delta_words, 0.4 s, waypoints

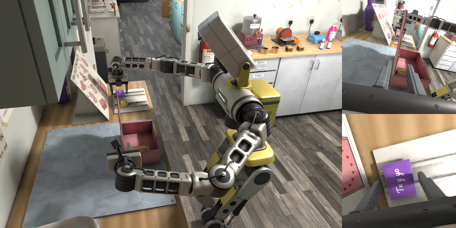R -308 817 1494, -4 98 18, 98 0 20, 76. L -170 658 787, -19 21 96, 98 0 20, 30. Base. Camera 842, 0 55 84, 100 -1 0

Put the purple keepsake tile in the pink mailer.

R right 0 close 28 L right 0 B500500500
